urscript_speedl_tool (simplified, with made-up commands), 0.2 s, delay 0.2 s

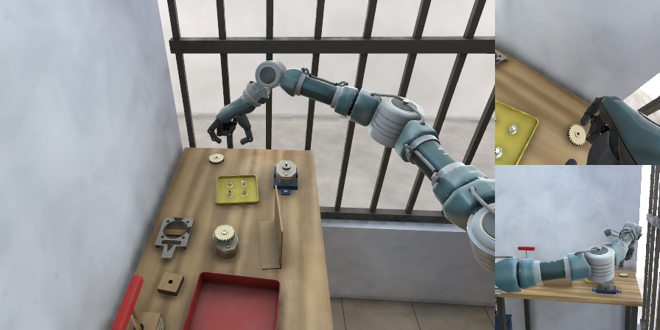R -62 546 823, -4 99 -13, -100 -3 8, 33, tips 15 14 109, 15 80 111, 7 44 75, -10 40 66, -21 39 59. Base. Camera 621, -2 60 80, 100 3 0

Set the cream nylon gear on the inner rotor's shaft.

speedl(in_tool([-0.020, 0.040, 0.124, 0.06, -0.24, -0.01]), a=5)
rq_move(166)
set_thumb([0.000, 0.000, 0.000])
set_index([0.000, 0.000, 0.000])
set_middle([0.000, 0.000, 0.000])
set_ring([0.000, 0.000, 0.000])
set_little([0.000, 0.000, 0.000])
set_base([0.000, 0.000, 0.00])
